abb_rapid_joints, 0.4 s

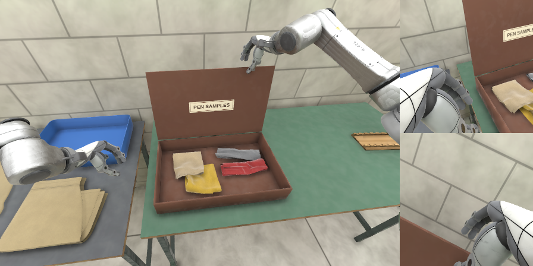R joints 62 61 -34 83 -120 56 -147, 794 -273 1234, 36 21 -91, 93 0 37, 50, tips 13 18 134, 25 84 136, 7 84 135, -11 44 71. L joints 49 83 -58 125 -122 41 -104, 511 214 1034, 0 -44 -90, -100 0 0, 35, tips 14 -25 134, 25 -76 135, 7 -76 135, -11 -44 72. Torso joints 807. Base. Camera 135 -10 1512, 72 -9 -69, -12 -99 0
T_ROB_R: MoveAbsJ [62.0,61.0,-34.0,82.5,-119.7,55.6,-146.8], vmax, fine, tool0;
T_ROB_R: g_MoveTo 49.7;
T_ROB_R: Set_thumb [13.2,18.1,134.1];
T_ROB_R: Set_index [25.4,84.1,135.8];
T_ROB_R: Set_middle [7.2,83.9,135.1];
T_ROB_R: Set_ring [-10.7,43.5,71.1];
T_ROB_L: MoveAbsJ [48.6,83.0,-57.9,125.2,-121.8,40.8,-104.1], vmax, fine, tool0;
T_ROB_L: g_MoveTo 34.8;
T_ROB_L: Set_thumb [14.4,-25.3,134.1];
T_ROB_L: Set_index [25.3,-76.3,135.4];
T_ROB_L: Set_middle [6.7,-76.3,135.3];
T_ROB_L: Set_ring [-10.8,-43.6,71.6];
Set_torso [806.9];
Set_base [0.0,0.0,0.0];

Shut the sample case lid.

T_ROB_R: MoveAbsJ [61.0,60.2,-34.6,82.4,-120.9,54.2,-146.2], vmax, fine, tool0;
T_ROB_R: g_MoveTo 36.7;
T_ROB_R: Set_thumb [14.2,23.7,134.1];
T_ROB_R: Set_index [25.4,77.2,135.8];
T_ROB_R: Set_middle [7.2,77.1,135.1];
T_ROB_R: Set_ring [-9.9,43.5,71.0];
T_ROB_L: Set_thumb [14.6,-25.4,134.1];
T_ROB_L: Set_index [26.0,-76.2,135.8];
T_ROB_L: Set_ring [-10.8,-43.8,71.0];
Set_base [0.0,0.1,0.0];
